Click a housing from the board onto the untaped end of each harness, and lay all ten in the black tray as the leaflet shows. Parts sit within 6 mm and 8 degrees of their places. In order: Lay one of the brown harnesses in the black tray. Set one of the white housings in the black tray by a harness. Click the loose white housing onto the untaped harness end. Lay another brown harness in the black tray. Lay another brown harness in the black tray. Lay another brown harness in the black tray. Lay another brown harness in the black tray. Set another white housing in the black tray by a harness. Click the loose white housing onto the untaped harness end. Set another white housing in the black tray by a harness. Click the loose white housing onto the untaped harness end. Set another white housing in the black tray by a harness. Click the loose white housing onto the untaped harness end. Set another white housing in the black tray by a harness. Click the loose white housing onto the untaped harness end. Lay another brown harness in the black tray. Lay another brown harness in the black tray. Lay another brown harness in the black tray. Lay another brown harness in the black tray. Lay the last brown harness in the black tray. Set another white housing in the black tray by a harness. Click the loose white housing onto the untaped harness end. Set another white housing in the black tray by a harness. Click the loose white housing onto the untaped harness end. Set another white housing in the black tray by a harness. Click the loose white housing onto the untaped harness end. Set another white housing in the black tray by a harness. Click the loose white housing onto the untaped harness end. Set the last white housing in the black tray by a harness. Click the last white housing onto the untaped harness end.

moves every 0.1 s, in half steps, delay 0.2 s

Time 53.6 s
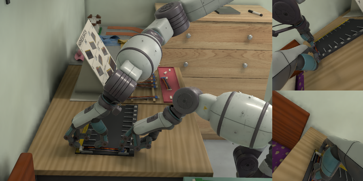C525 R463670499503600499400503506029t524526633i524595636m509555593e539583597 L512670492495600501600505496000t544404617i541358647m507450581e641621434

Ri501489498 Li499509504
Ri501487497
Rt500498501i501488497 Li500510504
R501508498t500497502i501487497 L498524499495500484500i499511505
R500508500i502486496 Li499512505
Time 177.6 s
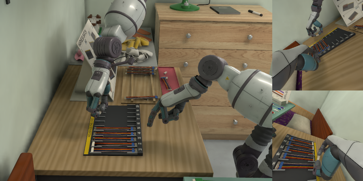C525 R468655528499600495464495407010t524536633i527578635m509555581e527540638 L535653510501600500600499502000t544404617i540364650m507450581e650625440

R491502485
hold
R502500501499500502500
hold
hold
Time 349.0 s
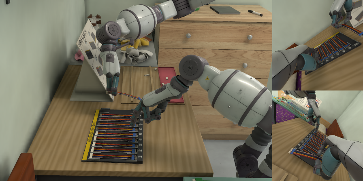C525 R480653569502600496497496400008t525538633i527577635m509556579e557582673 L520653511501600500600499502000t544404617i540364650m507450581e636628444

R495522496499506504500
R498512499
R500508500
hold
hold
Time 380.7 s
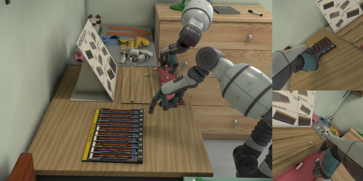C525 R544660649499600505445495583015t524533633i526583635m509554593e603564718 L537653533501600500600499497000t544404617i540364650m507450581e643634456

R494502488496422502500e557446531
R491498488496422502500
R491498488496422502500
R493500489496422499500
R491500488496420499500
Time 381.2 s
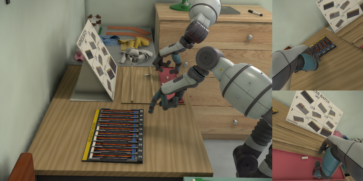C525 R541660646496600503404495529015t524533633i526583635m509554593e615551725 L537653533500600500600500497000t544404617i540364650m507450581e643634456

R490500490494422501500
R492500491494430501500
R491500493494436501500
R492500491496444499500
R492500494497456500500e483482499
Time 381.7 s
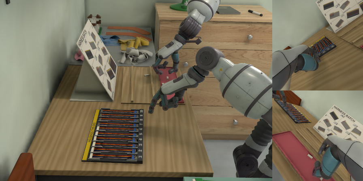C525 R539660642496600499409496458015t524533633i526583635m509554593e624542729 L537653533501600500600499497000t544404617i540364650m507450581e643634456

R494498495497464500500
R494498495497468500500
R498502493498468499500
R495502494498470499500
R494500495498472499500
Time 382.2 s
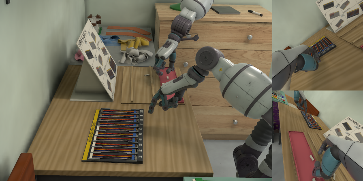C525 R538660640496600497427495432015t524533633i526583635m509554593e620538729 L537653533501600500600499497000t544404617i540364650m507450581e643634456

R495500496500474500500e465482493
R495500496501474498500e474492495
R498502496500474497500
R496500495498474499500
R496500495500466500500e495524496
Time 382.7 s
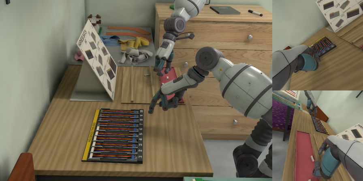C525 R537660640498600496446496416015t524533633i526583635m509554593e612534727 L537653533501600500600499497000t544404617i540364650m507450581e643634456

R495500494500456500500
R495500491498446499500
R491500488498438499500
R490502487500434500500
R492512491500448500500
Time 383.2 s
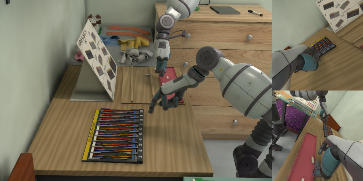C525 R536660638499600495481495402015t524533633i526583635m509554593e607539725 L537653534500600500600500497000t544404617i540364650m507450581e643634456

R495524496501470498500
R498524499501486498500
R498516499
R500508500500496500500
R500504500
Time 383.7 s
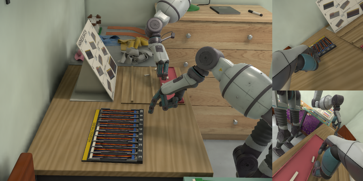C525 R535664636501600495514495401015t524533633i526583635m509554593e597544721 L537653533501600500600499497000t544404617i540364650m507450581e643634456

R500502500
hold
hold
R510512497500502500500
R516524495
R515532497
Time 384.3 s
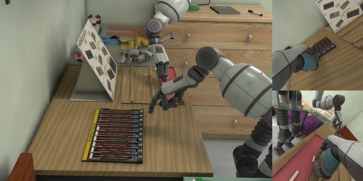C525 R535665636501600495515494401015t524533633i526583635m509554593e596545720 L537653533501600500600499497000t544404617i540364650m507450581e643634456

R506528499
R502520501
R500512500
hold
hold
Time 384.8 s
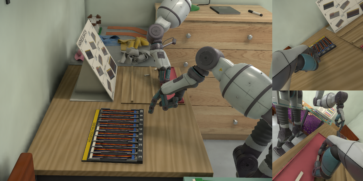C525 R537671635501600495514494401015t525533633i526583635m509554593e595548719 L537653533501600500600499497000t544404617i540364650m507450581e643634456

hold
Rt499499500i500499500
Rt499502500i500496500
Ri500496500
Rt499503501i500496501
Rt499503500i500496500
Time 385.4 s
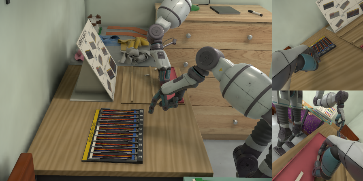C525 R537671635501600495514495401013t525534633i526581635m509554593e595548719 L537653533501600500600499497000t544404617i540364650m507450581e643634456

Rt500503500i501495500
Rt500503500i501495500
R500502500500500500500t499500500i500498499m500500499
Rt499502499i500497498m500500496
hold
Rt500504499i501495498m500500496 L500500500
Rm500500496
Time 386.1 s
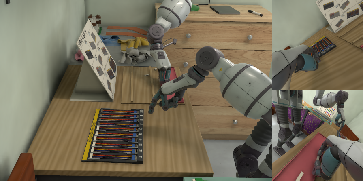C525 R538671635501600495514495401010t525535633i526577636m509555591e595548719 L537653533501600500600499497000t544404617i540364650m507450581e643634456

hold
Rm500500496
hold
R500498500m500500496
R500482500e502486504
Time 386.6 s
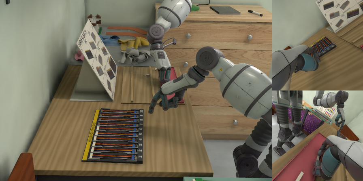C525 R538671635501600495514495401010t525536633i526577636m509555585e595548719 L537653533501600500600499497000t544404617i540364650m507450581e643634456

R497460498t500503499i501496498e507476508
R487446487500502500500i500497499m500500501e504474505
R476444469m500500502e488482499
R457464444498504499500m500500503e458496482
R440490423500506497500e430508466
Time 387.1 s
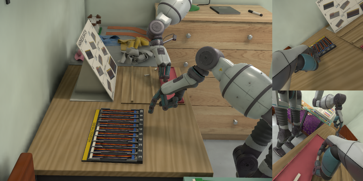C525 R537664634501600495514495401010t525535634i526577636m509555582e596544720 L537653533500600500600500497000t544404617i540364650m507450581e643634456

R429500412500508500500
R427500411500508500500
R432500412500508500500e422514447
R432500412499508502500e421510441
R432500412500506503500e425510440
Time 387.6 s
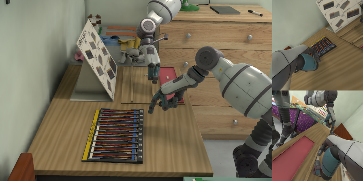C525 R522660615502600495508495400010t525535634i526577636m509555584e580546712 L537653533501600500600499497000t544404617i540364650m507450581e643634456

R432502412500506503500i501496498m500500499e428512436
R431502413499508502500t500504498m500500498e430510433
R432502414499508502500
R431500413499508502500m500500498
R432502412502508501500e438510424
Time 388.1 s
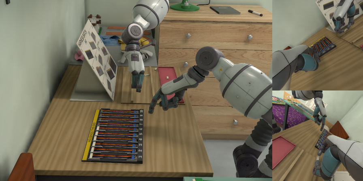C525 R502660590501600495501495400010t525535633i526577636m509555583e557549691 L537653533501600499600499497000t544404617i540364650m507450581e643634456

R431502413502508501500e440506421
R431500413500508503500e444508419
R431500413499508502500e451512416
R432502412499508502500e453514413
R431502413500508503500e456514410
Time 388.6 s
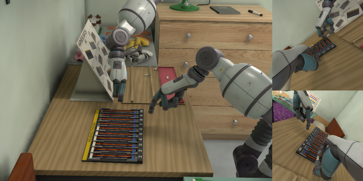C525 R486660569501600495495495400010t525535633i527577636m509555582e544552675 L537653533501600500600499497000t544404617i540364650m507450581e643634456

R431504413500508503500e463516408
R434508418500506503500e468520407
R442516427500506503500e477526412
R463530453e488528437
R482530481
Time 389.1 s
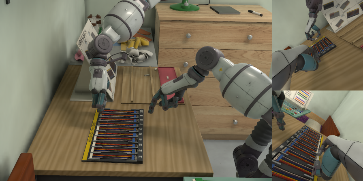C525 R468660547501600495489495401010t525535633i527577636m509555582e534556650 L537653533500600499600500497000t544404617i540364650m507450581e643634456

R494526498
R498516499t500503499
Ri500497499m500500501
R500504500m500500502
R500502500m500500503
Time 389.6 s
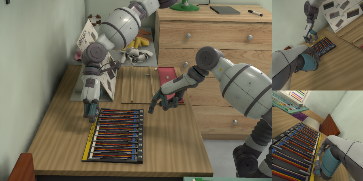C525 R463667540500600495487495401010t525535633i527577636m509555582e532562640 L537653534501600500600499497000t544404617i540364650m507450581e643634456

hold
hold
R500510500
R499520502
R500526500
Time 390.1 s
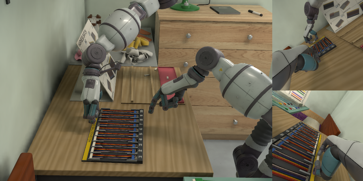C525 R463667540500600495487495401010t524535633i526577636m509555585e533563640 L537653533501600500600499497000t544404617i540364650m507450581e643634456

R497520500
R498512499
R499508502
R500504500500498500500
R500504500
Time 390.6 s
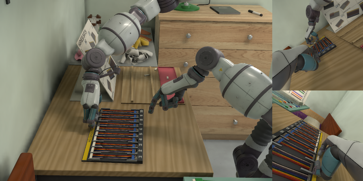C525 R463672540500600495487495401010t524536633i526577636m509555585e533566638 L537653533501600500600499497000t544404617i540364650m507450581e643634456

hold
hold
R502502501t500501500i500498499
R502500501t499500500i500499500
Rt500499500i500501500
hold
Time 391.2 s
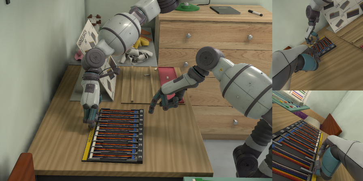C525 R463672540500600495488495401010t524536633i526577636m509555585e534567638 L537653533501600500600499497000t544404617i540364650m507450581e643634456

Rt501498500i500502500
Rt500498500
Rt500498500i499505500m500500502
Rt500499500m500500505
Rt500501500i500502499m500500506
Ri500500499m500500505
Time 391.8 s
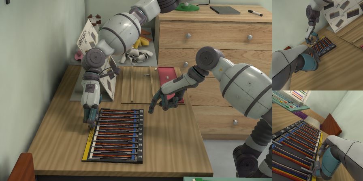C525 R463672540500600495488495401014t524533633i526580636m509555585e534567638 L537653533501600500600499497000t544404617i540364650m507450581e643634456

hold
Rm500500502
hold
hold
R500488500500502500500 L482508501
R500478500 L463516502
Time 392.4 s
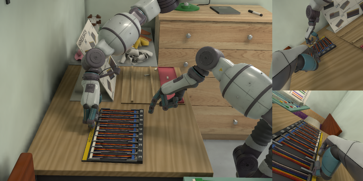C525 R463672540500600495488495401014t524534633i526582635m509554593e534567638 L537653533501600500600499497000t544404617i540364650m507450581e643634456

R497480500e503496510 L469512501
Re512524507 L489506501
Re518544509
Re521548509
R501498498e524548506
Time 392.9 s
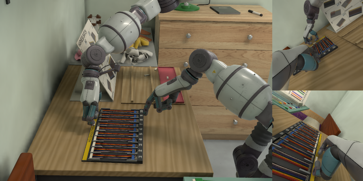C525 R463669540500600495487495401014t524534633i526583635m509554593e534567640 L532656534501600500600499497000t544404617i540364649m507450581e639635457

Re524546501
Re526548500
Re525550497
Re526550495
Re527550491
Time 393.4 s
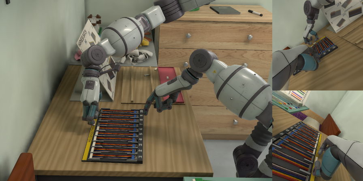C525 R463669540500600495487495401014t524534633i526583635m509554593e540579641 L532655534501600500600499497000t544404617i540364649m507450581e640635457

R500500500e528550486
Re528548484
Re529546479
R500502500502504501500t500498500i500502500e529546482 L494504501
R502500501502520501500t500494500i500505500e529536505 L466516501
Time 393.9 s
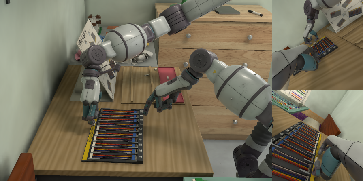C525 R463668540500600495487495401014t524534633i526583635m509554593e547592639 L532655534501600500600499497000t544404617i540364649m507450581e640635457

R504502501502538501500t500492501i499508500 L436528504
R505500504503554500500t500494500i499506500 L442530503500498500500
R509502502503564500500 L468528503
R510500500503568500500 L487520500
R512496497502570501500 L493512499
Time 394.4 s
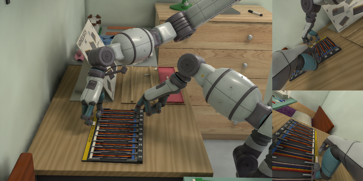C525 R464669541500600497453497412026t524526633i525590635m509554593e556602643 L522661535501600500600499498000t544404617i540364649m507450581e633636461

R511498499502572501500
R510502500503576500500 L498506499
R510502500503576500500
R510500500503576500500
R508500499504564501500 L500500500
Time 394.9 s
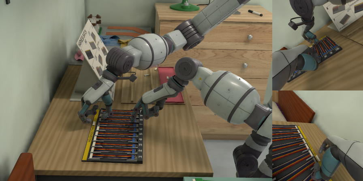C525 R466669541500600498412499453026t524526633i525591635m509554593e565611642 L521663534501600500600499498000t544404617i540364649m507450581e633636461

R507502498504544501500
R504502498503526500500
R503502500503514500500
R501500498503508500500
hold
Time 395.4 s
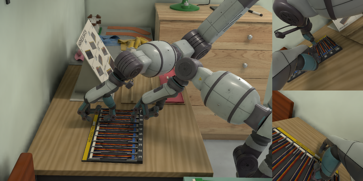C525 R467669541500600499400500494026t524526633i525591635m509554593e572620631 L521663534501600500600499498000t544404617i540364649m507450581e633636461

hold
hold
R499504502501502493500 L501514496500502500500
R499510502500504487500 L503528490500504500500
R500514500501504486500 L506536489
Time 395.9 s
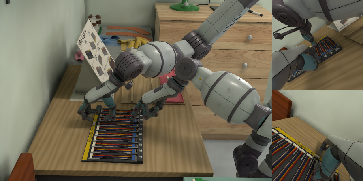C525 R468669541500600500400500496026t524526633i525591635m509554593e572620629 L520663534501600500600499498000t544404617i540364649m507450581e633636461

R503516500500504490500 L509536495e517496488
R501510498499502494500 L512538497
L514544495i500504502
L511540496i500505502
Li499510505
